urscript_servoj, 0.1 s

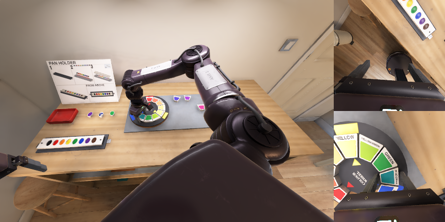R joints 95 39 -114 85 -69 5 116, 532 -237 45, 0 0 -100, -34 94 0, 61. L joints 136 45 -131 112 -73 26 149, 455 236 227, 0 0 -100, 0 -100 0, 110. Torso joints 767. Base. Head -44 50. Camera 112 -53 623, 46 -45 -77, -69 -72 0
servoj([1.6516, 0.6873, -1.9904, 1.4791, -1.2064, 0.0888, 2.0182]) # right
rq_move(114) # right
servoj([2.3751, 0.7826, -2.2884, 1.9521, -1.2766, 0.4611, 2.6080]) # left
rq_move(0) # left
set_torso([0.767])
set_base([0.000, 0.000, 0.0000])
set_head([-0.7670, 0.8743])

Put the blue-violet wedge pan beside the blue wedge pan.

servoj([1.6757, 0.6976, -1.9774, 1.4952, -1.2342, 0.0986, 2.0213]) # right
set_head([-0.7655, 0.8742])
